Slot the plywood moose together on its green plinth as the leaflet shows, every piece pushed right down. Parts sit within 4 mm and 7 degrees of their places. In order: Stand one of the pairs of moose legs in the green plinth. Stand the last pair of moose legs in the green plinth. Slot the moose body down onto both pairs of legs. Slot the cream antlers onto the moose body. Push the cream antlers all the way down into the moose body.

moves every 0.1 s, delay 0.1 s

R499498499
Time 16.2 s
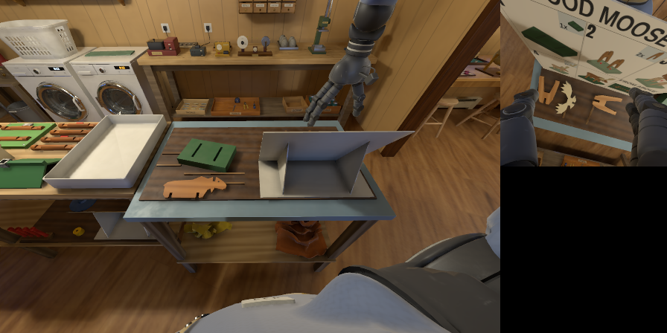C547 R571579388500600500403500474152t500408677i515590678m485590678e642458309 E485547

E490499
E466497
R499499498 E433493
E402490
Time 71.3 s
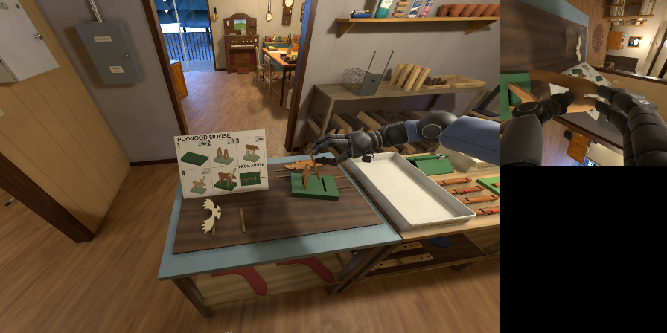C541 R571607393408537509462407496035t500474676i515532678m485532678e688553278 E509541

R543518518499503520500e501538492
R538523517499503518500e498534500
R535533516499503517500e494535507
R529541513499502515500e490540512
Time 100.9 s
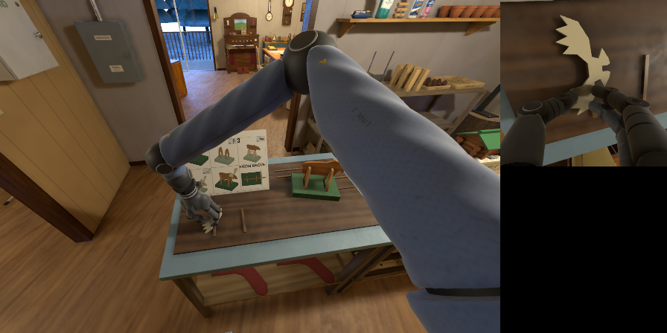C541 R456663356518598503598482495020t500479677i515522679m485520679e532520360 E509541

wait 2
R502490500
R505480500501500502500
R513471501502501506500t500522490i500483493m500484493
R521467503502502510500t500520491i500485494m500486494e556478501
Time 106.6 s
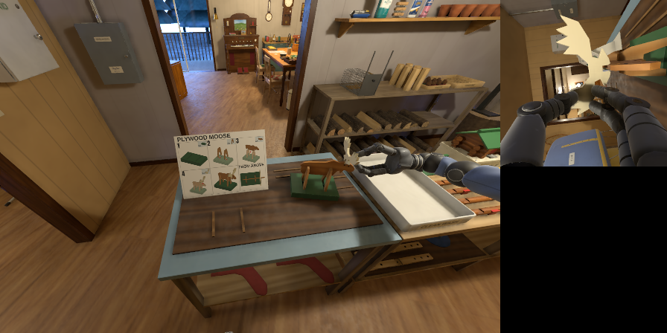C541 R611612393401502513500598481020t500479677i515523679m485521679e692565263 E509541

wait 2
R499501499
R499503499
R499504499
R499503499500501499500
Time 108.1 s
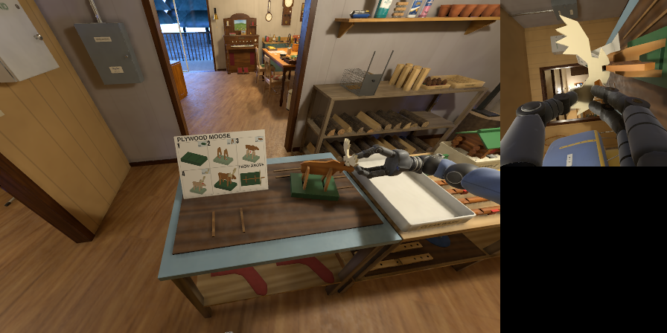C541 R611614393401503514500598482021t500478677i515522678m485520678e692566263 E509541

R502497499t500493500i500506500m500508500
R506496499t500497500i500503500m500504500
R510495498i500501500m500501500
R514495496
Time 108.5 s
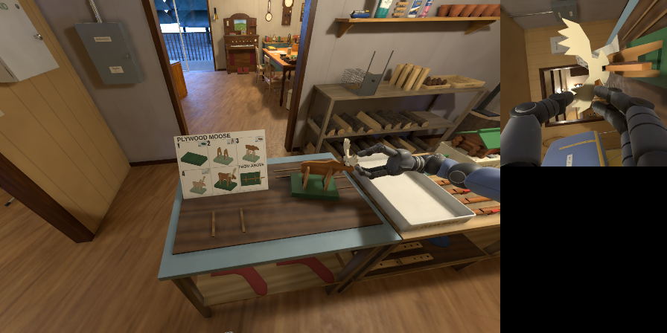C541 R613614393401504515501598482033t500472676i515527678m485527678e693565262 E509541

R517494496
R517494496
R510495497
hold
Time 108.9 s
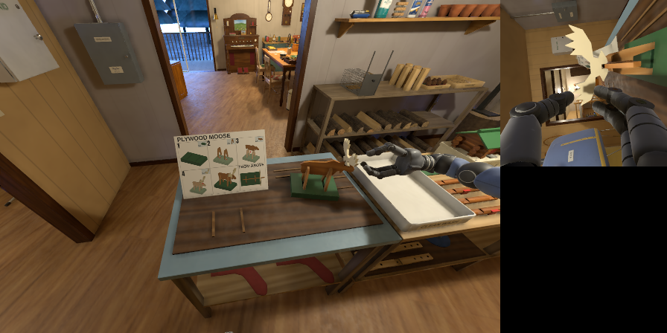C541 R620612391401504515501598482033t500472676i515527678m485527678e693564259 E509541

hold
hold
R499491500500500496500t500495500i500505500m500505500
R498483500500500492500t500487500i500513500m500513500
R497479500500500490500t500479500i500521500m500521500e500475500
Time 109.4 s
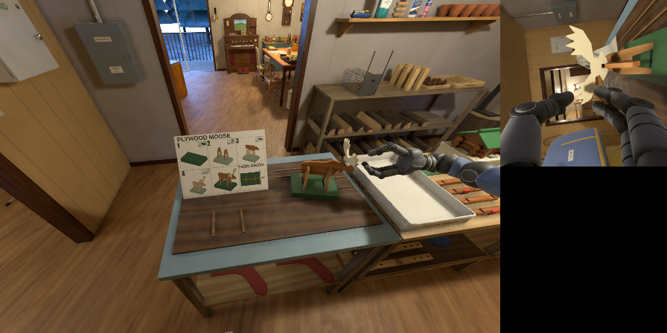C541 R620611391401505515503598482035t500471676i515528678m485528678e693562259 E509541

R496484500499500488500t500475500i500525500m500525500e501476503
R495488501499499487500t500473500i500527500m500527500e498476508
R495489502499499486500t500476500i500527500m500527500e498476510
R494490502499500485500t500481500i500521500m500521500e497476509
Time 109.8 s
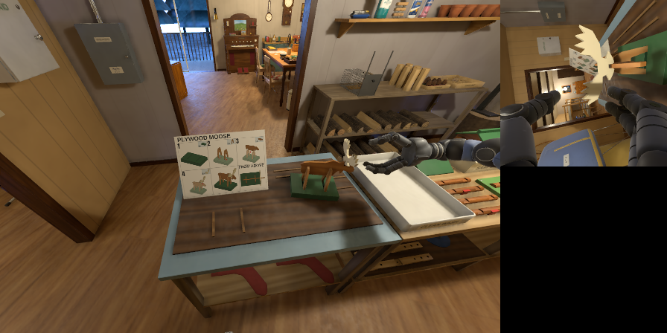C541 R620605392403521514518596481089t500443677i515555678m485555678e694552259 E509541

R492488501499500482500t500488500e495473511
R490487502499499479500e493469517
R488488503498498477500
R486489504498498474500
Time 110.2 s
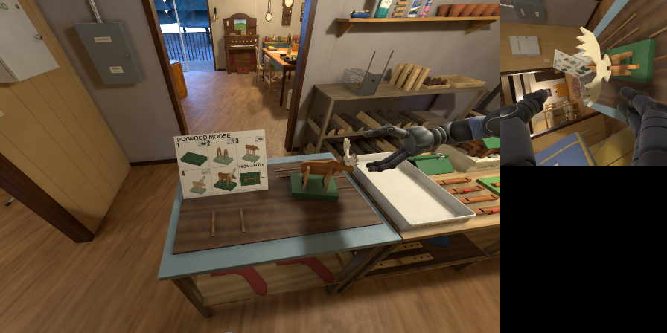C541 R617601394413548514545587479129t500424677i515575679m485575678e691537265 E509541

R484490505498499472500
R483490506497499471500
R482491506497498470500
R480493507497497469500e465445544
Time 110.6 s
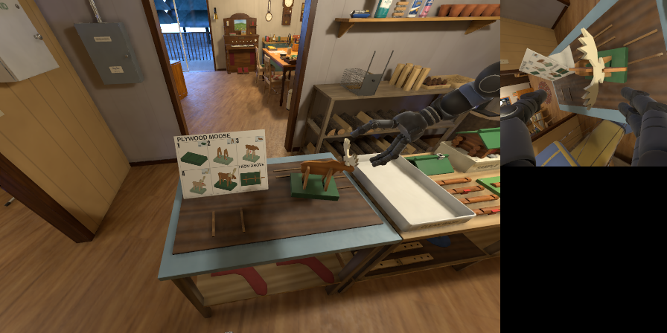C541 R612598396434575511572566478130t500423677i515575678m485576678e686523273 E509541

R479494507497498469500e459445546
R479496507496498471500
R480498507496498472500
R480500507497498473500
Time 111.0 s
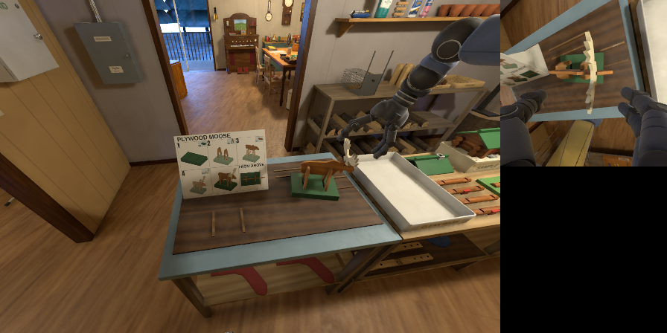C541 R605597399476597504595524479130t500423677i515576678m485576678e665496296 E509541

R479500507497498474500
R478502507496497476500e437470550
R477505508496497477500e433476550
R476509509497497478500e436488549
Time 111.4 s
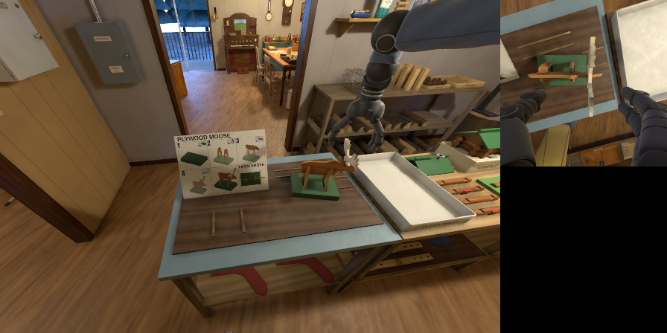C541 R598598402513599499598488482130t500423677i515576678m485576678e640482315 E509541

R473519511497497485500e441492541
R474528512498496493500e451496532
R484529508499497498500e473505521
R495525502
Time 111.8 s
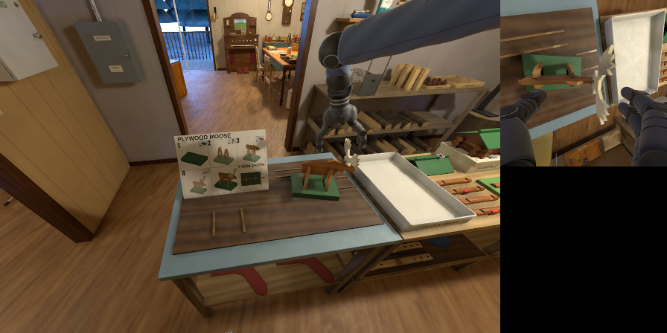C541 R591605406530595497594469487130t500423677i515575678m485576678e623479326 E509541

R500514499
R500504499
hold
hold
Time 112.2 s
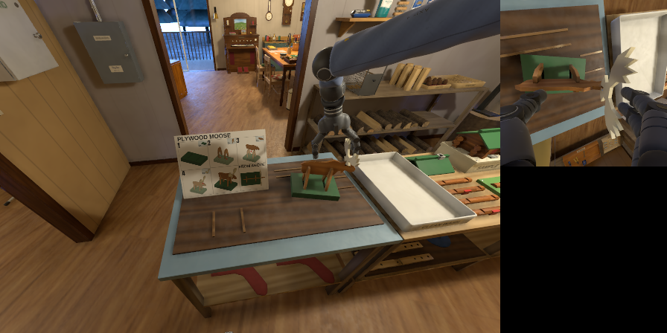C541 R589612407530595497594469488130t500423677i515576678m485576678e621482329 E509541

hold
hold
hold
hold
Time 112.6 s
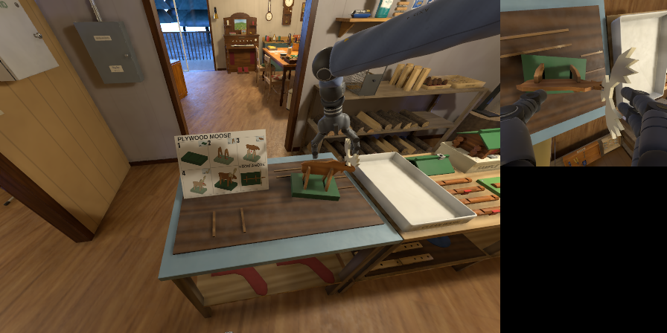C541 R589612407530595497594470488130t500423677i515576678m485576678e621482329 E509541

hold
R499498499
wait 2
R496502500
R493506501
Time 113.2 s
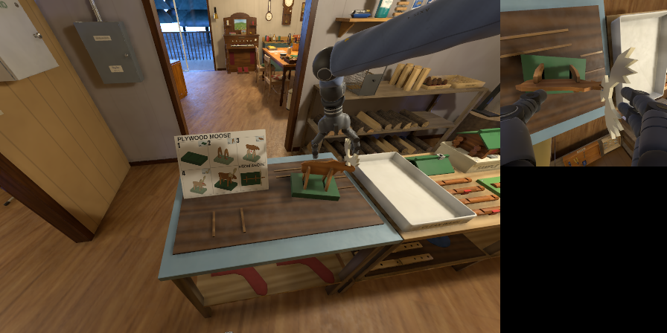C541 R590612407530595497595470488130t500423677i515576678m485576678e621482329 E509541

R494507501
R497507500
R499508498
R499508497
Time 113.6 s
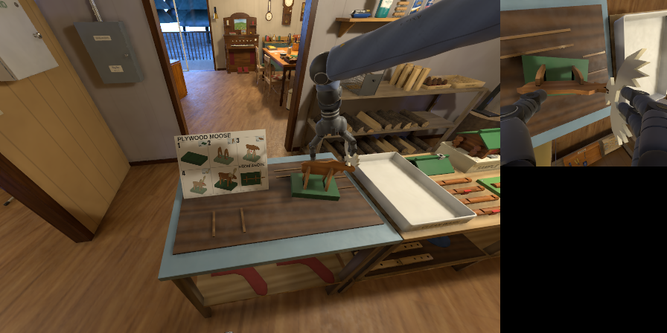C541 R588616407530595497594470488130t500423677i515576678m485576678e620484331 E509541

R500508498499499501500
R500511498t500502500i500497500m500497500
R501512498498500502500t500505501i500496501m500496501
R501514498498500503500t500509501i500492502m500491502
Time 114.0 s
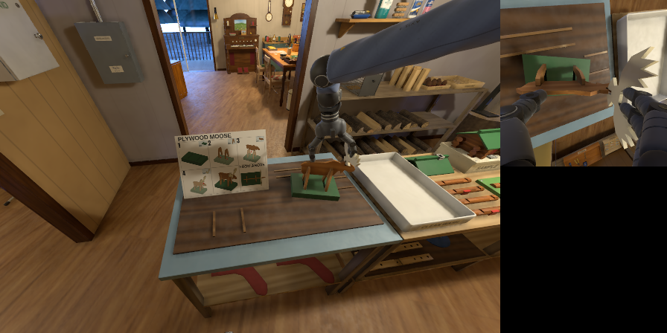C541 R588618408528596496595472489132t500424676i515579677m485579677e622487332 E509541

R502514497499500503500t500513502i500488503m500488503
R503514497499500502500t500515502i500487502m500487502
R502513497499499501500i500487502m500488502
R502513497499500502500t500510502i500492502m500492502
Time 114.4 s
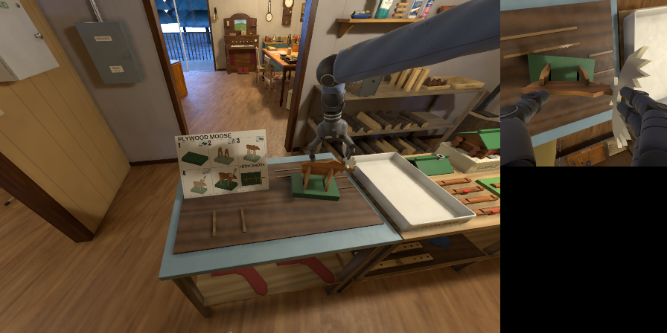C541 R588619408522597496597478489121t500429677i515572678m485572678e626488331 E509541

R503514497500500502500t500512501i500492501m500491501
R503515497500500503500t500509501i500492501m500492501
R503517497499500505500t500494500i500499500m500499500
R502518497499500506500t500492499
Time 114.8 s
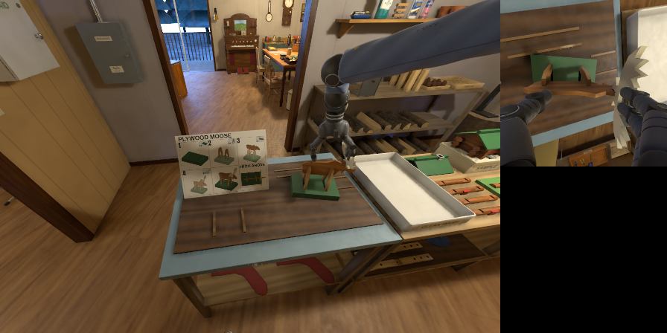C541 R588619408518598497598482489119t500433677i515575677m485575677e631490330 E509541

Rt500490499
Rt500493499i500496501m500496501
Rt500493499m500496501
Rt500493500i500496502
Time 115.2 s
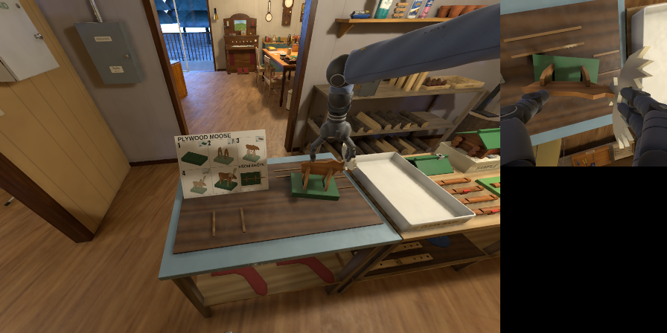C541 R588621408514599497598486488124t500428676i515574677m485574677e633491328 E509541

Ri500495502m500495502
hold
R498512497t500493500
R496507497499500496500i500494502m500495502
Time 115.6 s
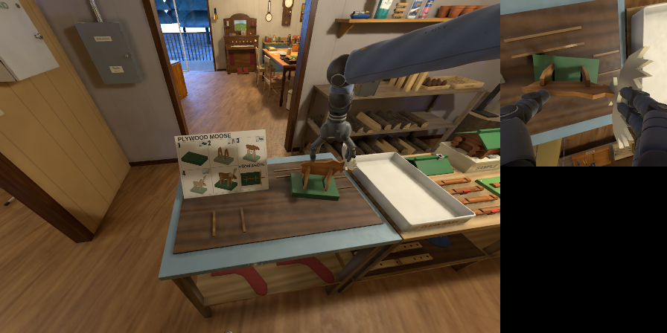C541 R588621408514599497598486488124t500428677i515574678m485574678e633491328 E509541

R496500498499500492500t500493500m500494502
R495494498500500492500t500493499m500495501
R496488499501500494500t500492499i500499501m500499501e485489504
R498474498i500503500m500503500e489484498
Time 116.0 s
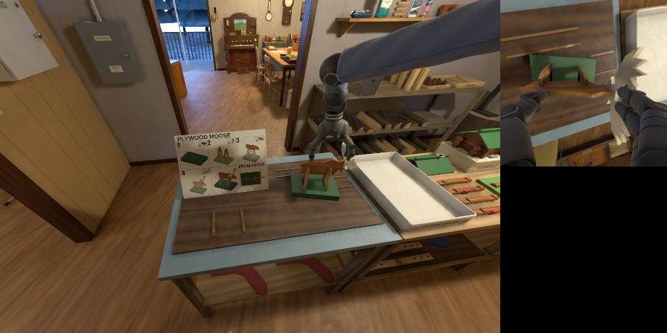C541 R587619407521598497597479488125t500421677i515569679m485569679e628489329 E509541

R499461496t500501500i500507499m500506499e494480492
R501453491500500501500m500506499e502479484
R502451487499500503500t500502501i500506499m500506499
R504460484499500504500
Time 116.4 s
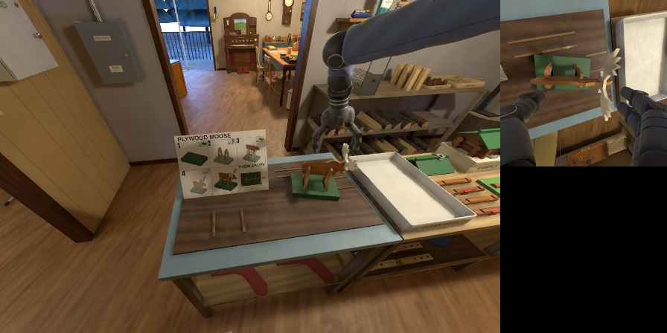C541 R588602405521598498597479488132t500421676i515575679m485575679e627480324 E509541

R504473484499500505500
R503483487499500504500
R502488490499500503500
R499493494
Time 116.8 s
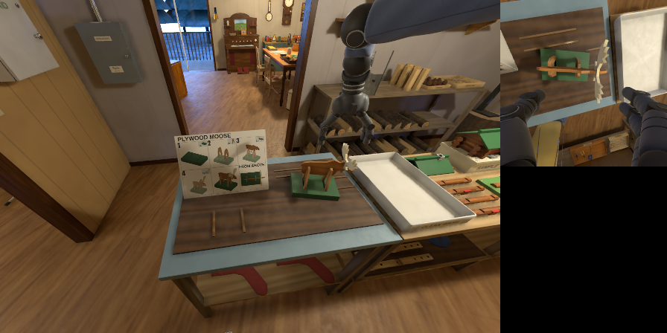C541 R589592400515599497598485489135t500421677i515578678m485577678e634475314 E509541

hold
hold
hold
hold
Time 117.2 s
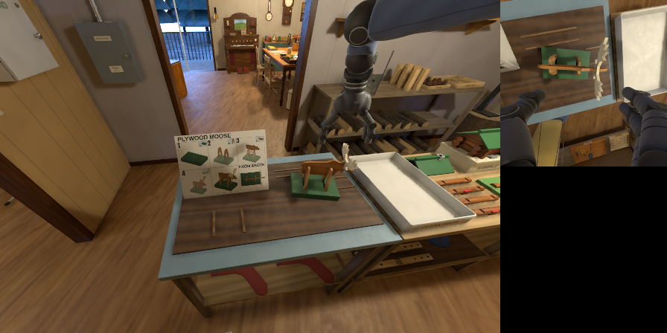C541 R590591399514599497598485489135t500420677i515578678m485577678e635474313 E509541

hold
R499499499
hold
hold
hold
